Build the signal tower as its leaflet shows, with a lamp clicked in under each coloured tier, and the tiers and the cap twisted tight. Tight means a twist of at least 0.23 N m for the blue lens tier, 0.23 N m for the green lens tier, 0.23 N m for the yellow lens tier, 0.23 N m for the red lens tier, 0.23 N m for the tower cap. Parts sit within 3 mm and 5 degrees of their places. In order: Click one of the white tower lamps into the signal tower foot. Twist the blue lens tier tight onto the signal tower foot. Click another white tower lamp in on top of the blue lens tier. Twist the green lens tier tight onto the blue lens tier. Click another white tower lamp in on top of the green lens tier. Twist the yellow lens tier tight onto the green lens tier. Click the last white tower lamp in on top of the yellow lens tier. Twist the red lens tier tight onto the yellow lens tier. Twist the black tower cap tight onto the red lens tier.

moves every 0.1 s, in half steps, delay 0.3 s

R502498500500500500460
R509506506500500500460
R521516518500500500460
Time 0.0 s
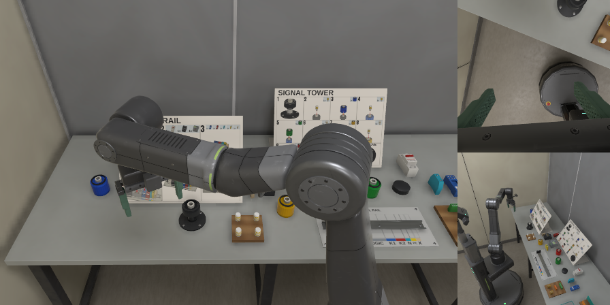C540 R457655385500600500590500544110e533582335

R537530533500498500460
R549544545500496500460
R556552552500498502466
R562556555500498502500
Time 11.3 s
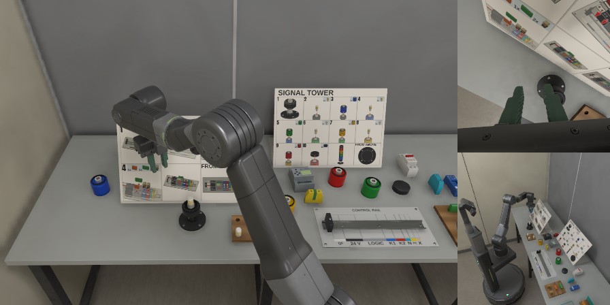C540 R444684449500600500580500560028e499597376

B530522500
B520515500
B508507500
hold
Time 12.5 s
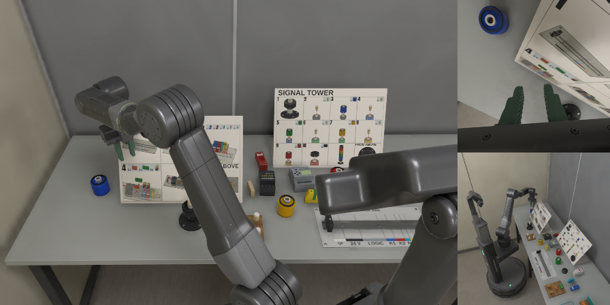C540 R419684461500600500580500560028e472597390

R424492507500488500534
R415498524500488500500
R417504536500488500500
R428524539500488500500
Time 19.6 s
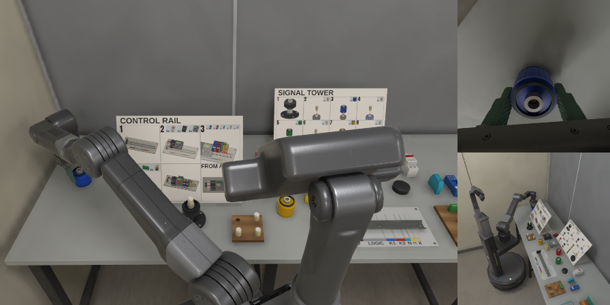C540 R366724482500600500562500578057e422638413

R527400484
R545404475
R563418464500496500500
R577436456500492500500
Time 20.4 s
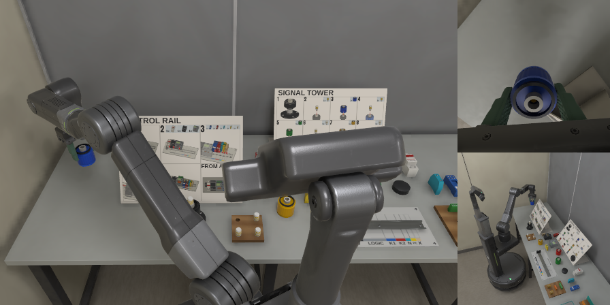C540 R382690472499600500559500581057e437611403

R598496448500492500500
R598496448500492498500
R600494450500492498500
R600494452500494500500
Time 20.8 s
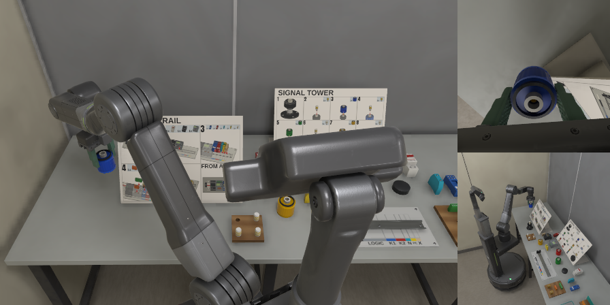C540 R403688460499600500554500584057e452595392

R601494456498494500500
R602494461498494498500
R605494467500494498500
R605494469500492500500
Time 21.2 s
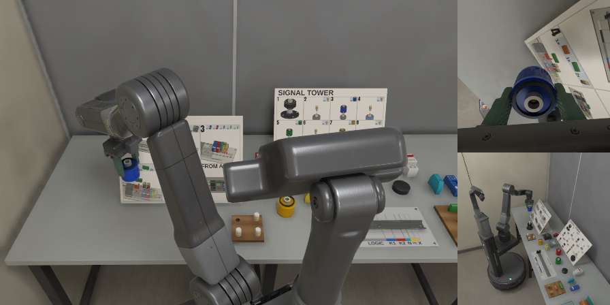C540 R425687450499600500549500587057e466584382

R598498474500492500500
R587502478500494498500
R570512484500494498500
R551522488
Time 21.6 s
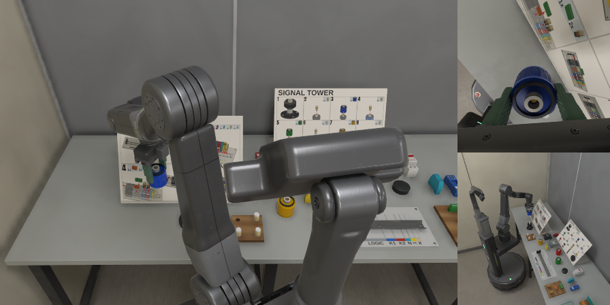C540 R448687443499600500544500590057e480578373

R528528493500496498500
R511526498
R502516498
R502504498
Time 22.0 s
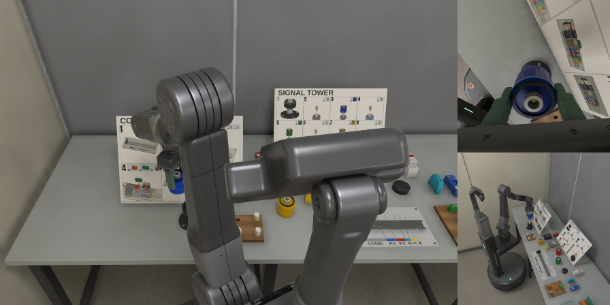C540 R462690439500600500541500591057e486577368

hold
hold
hold
hold
hold
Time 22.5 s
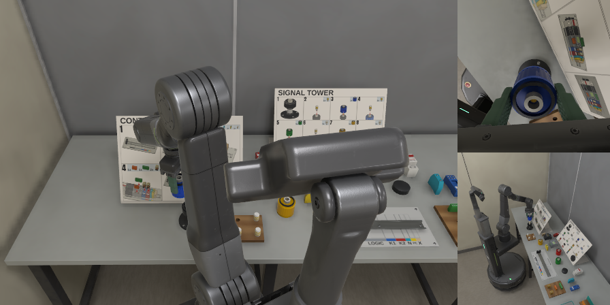C540 R463693439500600500540499592057e485577370

R498500500
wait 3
R518500491
R533504485
R535512484
R531522485
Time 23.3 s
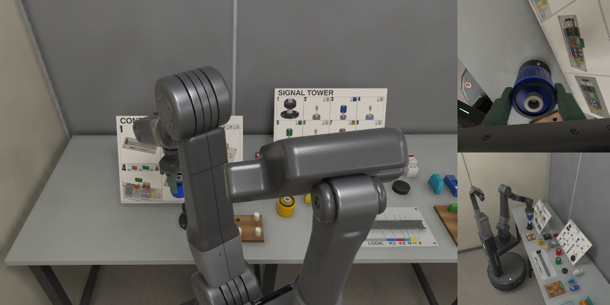C540 R462693439500600500540499592057e485577370

R518534491
R507544497
R500540500
R500530500
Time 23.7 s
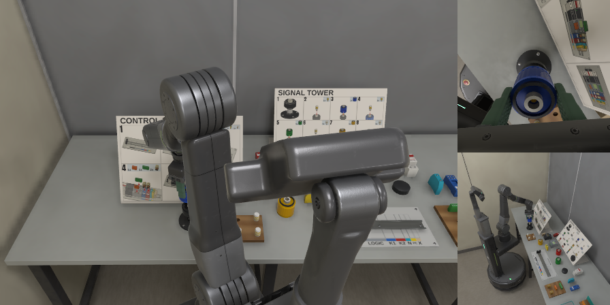C540 R469696436500600501539499592057e487577369

R500520498
R500514498500504500500
R500510498500528500500
R500506500500558500500
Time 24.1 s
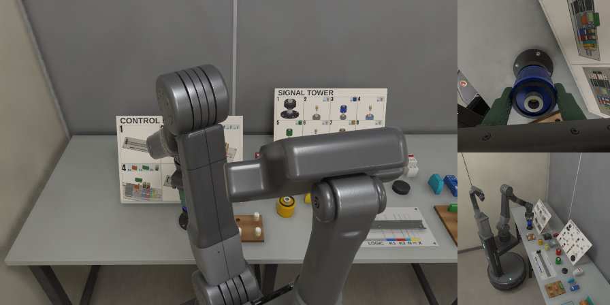C540 R470705436500600500540500592057e484578375

R500506500500584500500
R500504500500602500500
R500504500500610500500
R500504500500608500500
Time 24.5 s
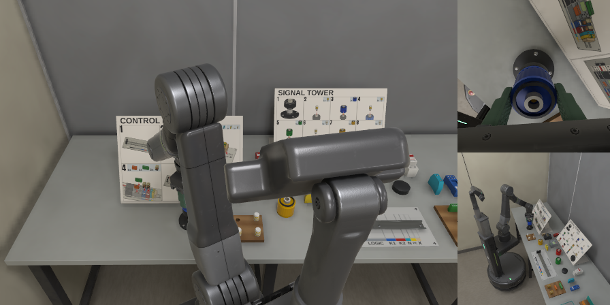C540 R470706436500600500559500581057e483579376

R500504500500602500500
R500502500500592500500
R500502500500574500500
R500502500500554500500
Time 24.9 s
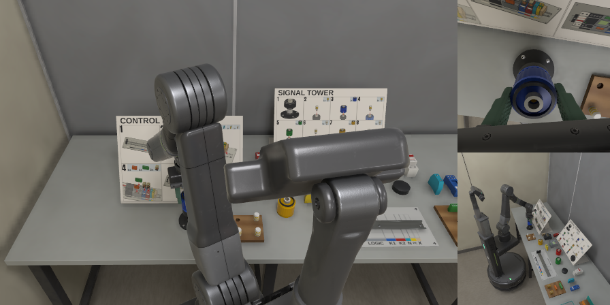C540 R470707436500600500599500515057e483579376

R500502500500538500500
R500502500500524500500
R500502500500518500500
hold
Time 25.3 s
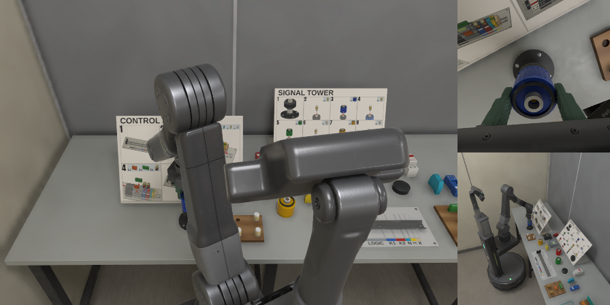C540 R470707436500600500592500460057e483579376

hold
R500500500500500500500
hold
hold
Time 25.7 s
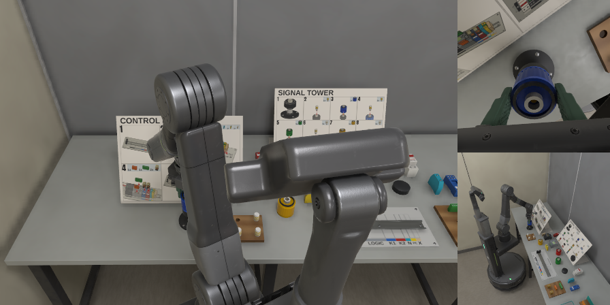C540 R470707436500600500588500452057e483579376

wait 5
R500500500500500500513
hold
hold
hold
hold
R500490498500504500500
R500474498500506502500
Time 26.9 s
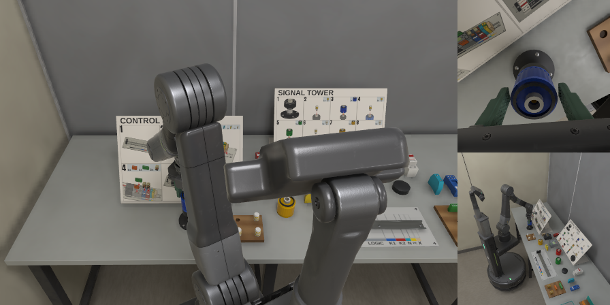C540 R470707436500600500588500452070e483579376

R500456498
R502440498
R502436498
R500444498
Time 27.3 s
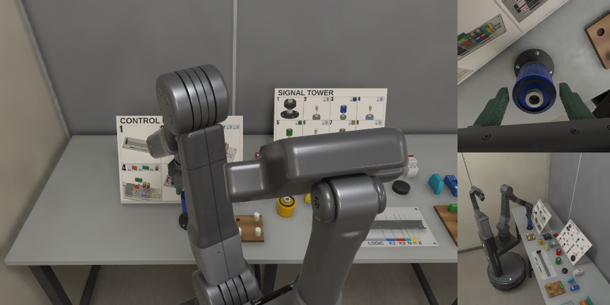C540 R470703436500600500587500450070e484578374

R500456500
R500470500
R500482500
hold
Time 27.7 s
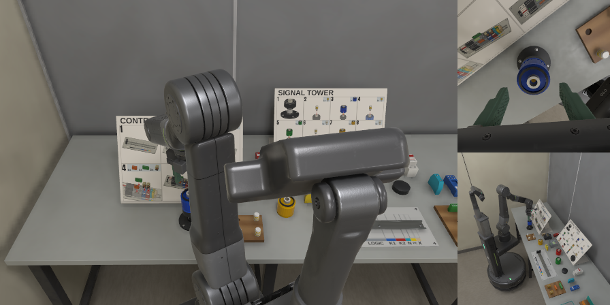C540 R470690436499600500587500450070e489576365

hold
hold
hold
B499499500
B494494500
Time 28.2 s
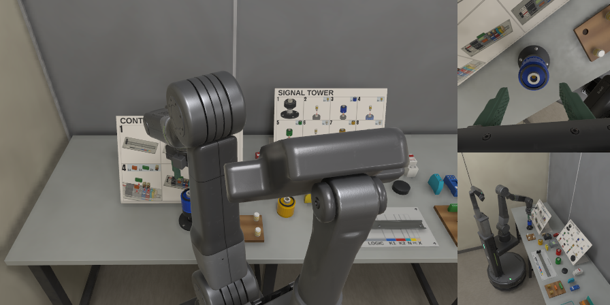C540 R470687436500600500587500450070e490575363

B484485500
B474476500
B466468500
B461462500
B458460500
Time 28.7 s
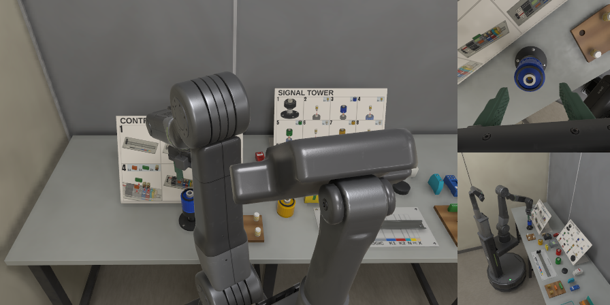C540 R474687435500600500587500450070e494575361

B458461500
B461463500
B466468500
B474476500
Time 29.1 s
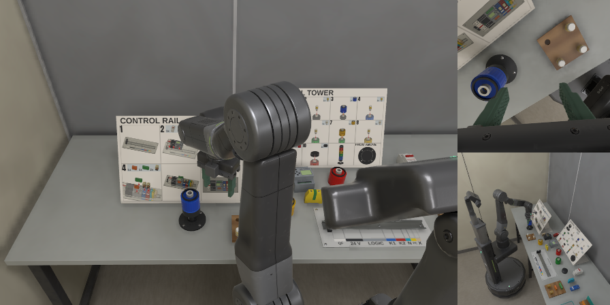C540 R496687427500600500587500450070e516575353

B484485500
hold
hold
hold
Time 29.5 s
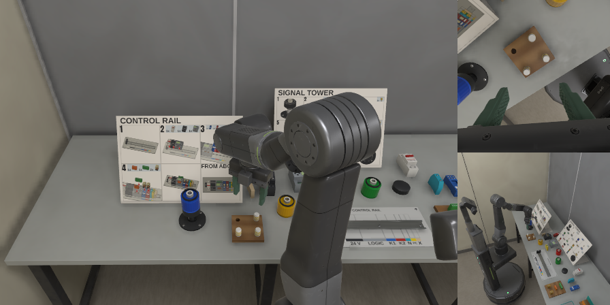C540 R516687419499600500587501450070e535575346

hold
hold
R494514499500488500466
R484528499500476500500
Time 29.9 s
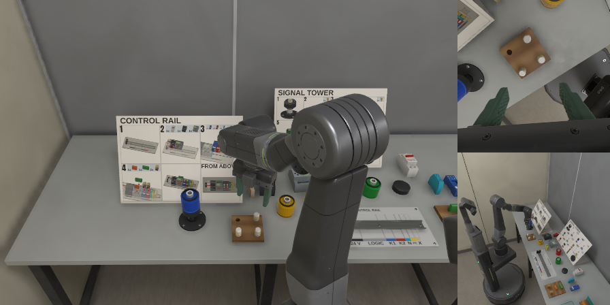C540 R517687419500600500587500450070e537575346

R480538499500470500500
R480540499500466500500
R482538499500466500500
R484536499502466500500
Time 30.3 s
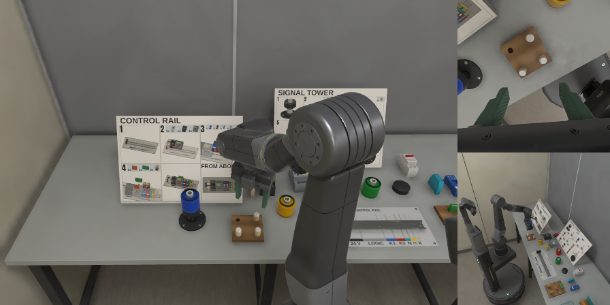C540 R515690419500600500591500458060e536576348

R486536500502466500500
R486536500500466500500
R486542500500468500500
R488548498500472500500
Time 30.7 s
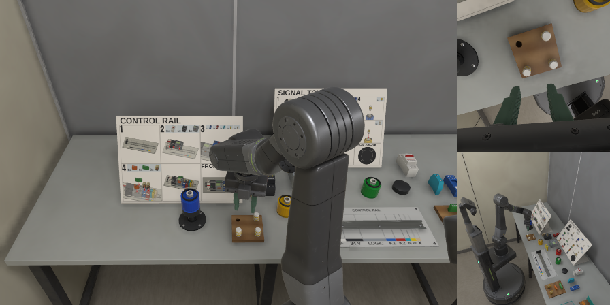C540 R511699419500600500599500483036e531577354

R494540499500478500500
R498526498500482500500
R500512498
hold
